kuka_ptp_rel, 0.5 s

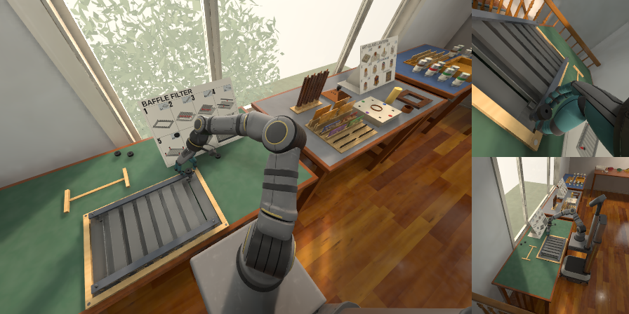R joints 50 52 62 96 -8 52 -83, 486 69 53, 0 0 -100, 5 100 0, 36, tips 13 15 105, 20 64 105, 6 63 105. Torso joints 482. Base. Camera 7 119 651, 56 -33 -76, -51 -86 0

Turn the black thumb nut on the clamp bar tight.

PTP_REL {A1 -4.28, A2 3.78, A3 0.08, A4 -7.02, A5 -3.07, A6 10.11, A7 -8.48}
GRIP(18.2)
SET_thumb({thumb_x 0.4, thumb_y 10.2, thumb_z 0.0})
SET_index({index_x 0.0, index_y -8.9, index_z 0.1})
SET_middle({middle_x 0.0, middle_y -7.4, middle_z 0.1})
